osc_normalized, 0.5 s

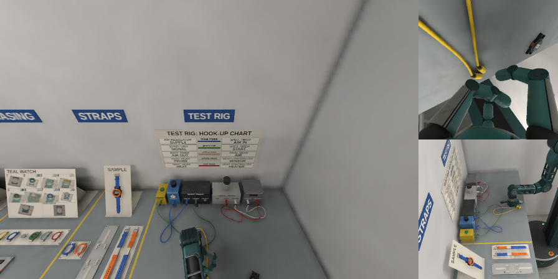R 307 9 847, -34 -48 -81, -48 -65 59, 34, tips 0 30 107, 20 12 136, -20 12 137. Base. Head 0 33. Camera 120 0 1668, 84 0 -55, 0 -100 0

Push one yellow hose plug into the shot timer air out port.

[0.005, -0.003, -0.213, 0.293, -0.239, -0.200, 0.54, 0.000, 0.000, 0.000, 0.000, 0.000, 0.000, 0.000, 0.000, 0.000, 0.000, 0.000, 0.000, 0.000, 0.000]
